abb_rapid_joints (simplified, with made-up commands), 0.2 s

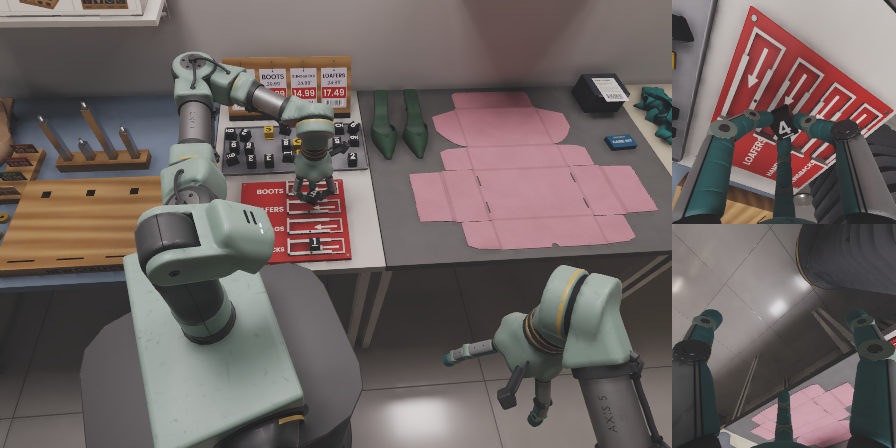R joints 105 41 -76 113 -120 136 116, 412 -184 255, 0 0 -100, 0 100 0, 142, tips 0 -82 147, 71 41 147, -71 41 147. L joints 107 82 -109 134 -124 106 -30, 314 380 76, -2 1 -100, 68 -74 -2, 26, tips 0 20 146, 20 -11 147, -18 -10 147. Torso joints 312. Base. Camera 76 -242 915, 25 50 -83, 92 -39 4
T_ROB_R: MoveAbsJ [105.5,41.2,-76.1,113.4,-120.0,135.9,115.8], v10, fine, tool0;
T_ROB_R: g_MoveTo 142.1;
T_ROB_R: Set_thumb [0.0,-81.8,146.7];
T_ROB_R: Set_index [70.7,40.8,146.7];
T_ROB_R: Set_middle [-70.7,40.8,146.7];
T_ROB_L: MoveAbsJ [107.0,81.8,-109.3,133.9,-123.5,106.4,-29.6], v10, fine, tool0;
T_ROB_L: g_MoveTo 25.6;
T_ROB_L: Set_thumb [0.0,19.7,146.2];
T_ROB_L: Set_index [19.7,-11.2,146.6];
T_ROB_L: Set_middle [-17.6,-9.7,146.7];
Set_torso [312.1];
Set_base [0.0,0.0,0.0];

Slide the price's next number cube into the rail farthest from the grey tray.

T_ROB_R: MoveAbsJ [105.5,41.2,-76.1,113.4,-120.0,136.0,115.8], v10, fine, tool0;
T_ROB_L: MoveAbsJ [102.9,66.9,-106.6,139.1,-120.5,100.9,12.2], v400, fine, tool0;
T_ROB_L: g_MoveTo 10.6;
T_ROB_L: Set_thumb [0.0,14.3,144.1];
T_ROB_L: Set_index [9.6,-6.2,142.2];
T_ROB_L: Set_middle [-7.7,-6.4,142.7];
Set_base [-0.1,0.2,0.0];
